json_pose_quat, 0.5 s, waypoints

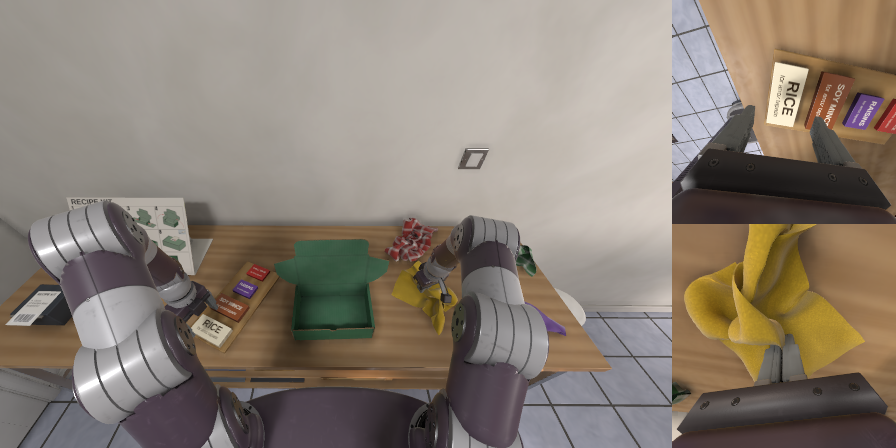R 506 -311 875, 17 0 -98, -35 94 -6, 6. L 348 395 959, 0 0 -100, 92 -40 0, 78. Base. Camera 25 1 1653, 72 0 -69, 0 -100 0
{"right": {"position": [0.506, -0.311, 0.875], "rotation": [0.085, -0.178, 0.980, -0.017], "gripper": 0.006}, "left": {"position": [0.348, 0.395, 0.959], "rotation": [0.000, -0.836, -0.549, 0.001], "gripper": 0.078}, "base": [0.000, 0.000, 0.000]}

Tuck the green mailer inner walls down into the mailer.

{"right": {"position": [0.491, -0.309, 0.876], "rotation": [0.083, -0.116, 0.990, -0.012], "gripper": 0.036}, "left": {"position": [0.347, 0.395, 0.959]}}
